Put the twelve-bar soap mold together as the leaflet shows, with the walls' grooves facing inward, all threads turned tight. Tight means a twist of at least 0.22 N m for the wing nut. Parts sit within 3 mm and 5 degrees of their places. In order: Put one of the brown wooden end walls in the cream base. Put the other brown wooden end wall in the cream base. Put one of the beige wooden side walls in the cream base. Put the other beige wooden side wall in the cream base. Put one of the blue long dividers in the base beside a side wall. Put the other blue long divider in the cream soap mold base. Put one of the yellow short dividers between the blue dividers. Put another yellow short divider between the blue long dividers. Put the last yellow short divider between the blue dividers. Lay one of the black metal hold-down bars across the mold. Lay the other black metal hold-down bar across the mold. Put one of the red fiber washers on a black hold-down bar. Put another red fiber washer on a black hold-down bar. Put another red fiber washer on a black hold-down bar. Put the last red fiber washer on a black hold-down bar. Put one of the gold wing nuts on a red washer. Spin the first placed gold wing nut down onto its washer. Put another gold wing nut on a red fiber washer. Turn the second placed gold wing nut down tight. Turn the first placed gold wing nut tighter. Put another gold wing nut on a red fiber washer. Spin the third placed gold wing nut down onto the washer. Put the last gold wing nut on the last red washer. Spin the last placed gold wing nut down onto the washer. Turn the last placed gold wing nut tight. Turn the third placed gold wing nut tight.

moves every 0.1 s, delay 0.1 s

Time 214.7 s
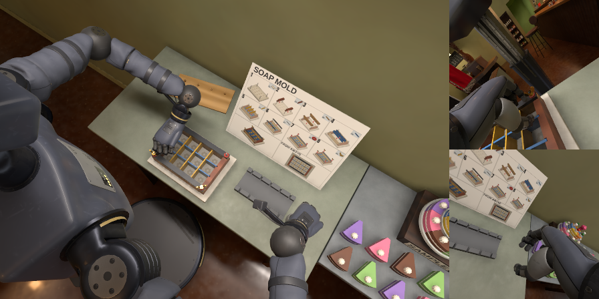C567 R556713288499600500574501567036t515521625i524572626m506572626r490540566l479539559e524635197 L451741351484596477555528578019t515479624i516434625m506457574r490460566l478461560e409670406

L481501495i498494501
L480501501i498493501
L483500509i499493501
L489500515i500495500
L497500518
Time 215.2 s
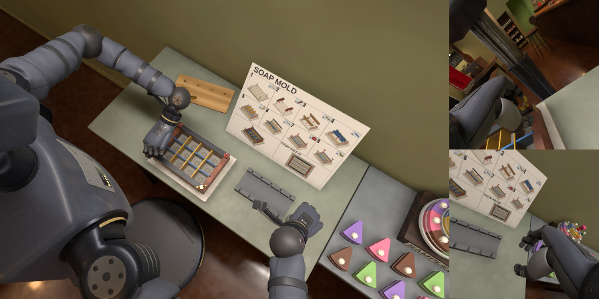C567 R555713287499600500574500567036t515521625i524572626m506572626r490540566l479539559e524635197 L443741351484596477555528579023t515479624i514426626m507457574r490460566l478461560e403671408

L504500518e502494502
L511500514i501503500
L517500507i502505500
L519500499i501507500
L518500492i501509499
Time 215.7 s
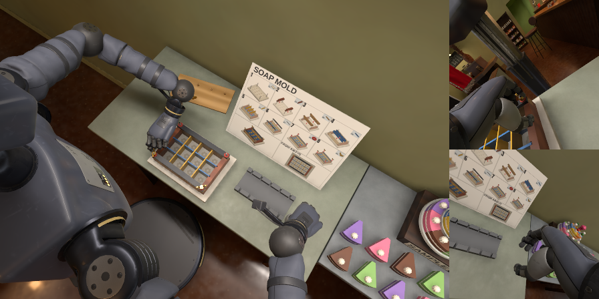C567 R555713288499600500574500567036t515521625i524572626m506572626r490540566l479539559e524635197 L447741357483596477555528578025t515479624i516421626m506457574r490460566l478461560e404669408

L515500485i499510499
L509500480
L499500480i498501500
L490500483i498498500
L482501491i497495500e490499504
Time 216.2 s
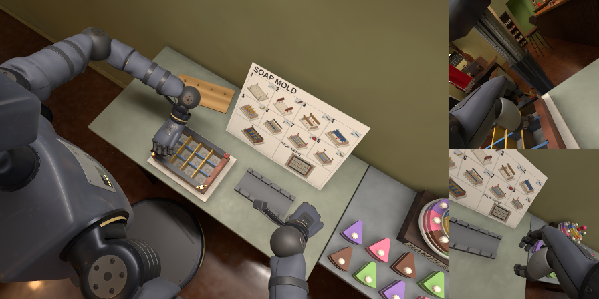C567 R556713288499600500574501567036t515521625i524572626m506572626r490540566l479539559e524635197 L450741350484596477555528578019t515479624i516434625m506457574r490460566l478461560e409671406

L480501499i498494501
L482500507i498493501
L486500512i499493501
L494500516
L501500516
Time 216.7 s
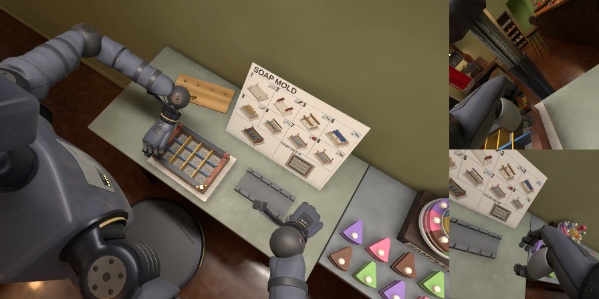C567 R555713287499600500574500567036t515521625i524572626m506572626r490540566l479539559e524635197 L443741352484596477555528579023t515479624i514425626m507457574r490460566l478461560e403670408

L500499507i501502500
L497498497i501504500
L497499494i501505499
hold
Li501502500
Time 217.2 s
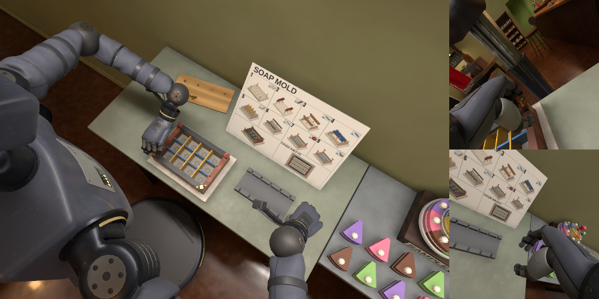C567 R555713288499600500574500567036t515521625i524572626m506572626r490540566l479539559e524635197 L442741353484596477555528579023t515479624i514427625m507457574r490460566l478461560e401669409

hold
Lt500497500i500503500
L500499500t500491500i500505500
L500497500t500494501i500505500
L500491500t500497500i500499500
L500486500t500497500i500499500
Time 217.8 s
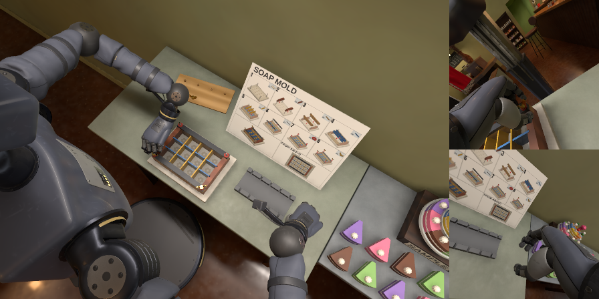C567 R555713288499600500574500567036t515521625i524572626m506572626r490540566l479539559e524635197 L442740353484596477555528579015t515473624i515430626m506457574r490460566l478461560e401669409

L500485500500497500500t500497499i500506499r500500499l501500499
L500487499501493500500t501493498i501511498m500500497r500500497l501500497e492490506
L500490498502484501500t501491497i502514497
L499494498503475501500t500503501i500500501m500500501r500500501l500500501
L498497498504467502500t500501501i500499501m500500502r500500502l500500502
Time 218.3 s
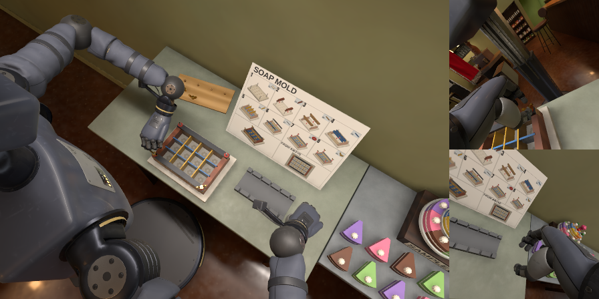C567 R555713288499600500574501567036t515521625i524572626m506572626r490540566l479539559e524635197 L443733353487596477541526587002t516465622i516440623m507457571r490460564l479461557e397665411

L498498497505462503500t499505502i499496502m500500503
L499499497504461503500t500498500i500503499m500499500e458489503
L500499497504461504500t499501500i499499500m500500501
L501499497503460505500
L500500497502460505500
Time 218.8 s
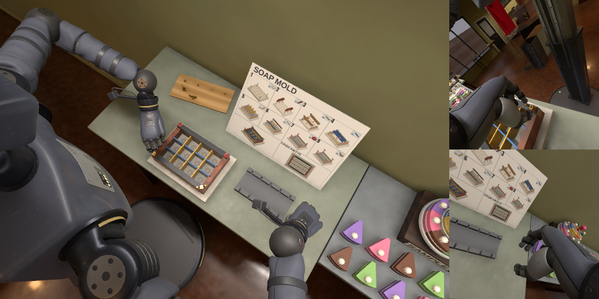C567 R555713288499600500574500567036t515521625i524572626m506572626r490540566l479539559e524635197 L442733351496598480473518595007t515469624i516437625m507457574r490460566l479461559e376661413

L499501497502463504500
L499501498502466504500
L500500497500467505500
L501500497499468505500e476510488
L501501498499468504500
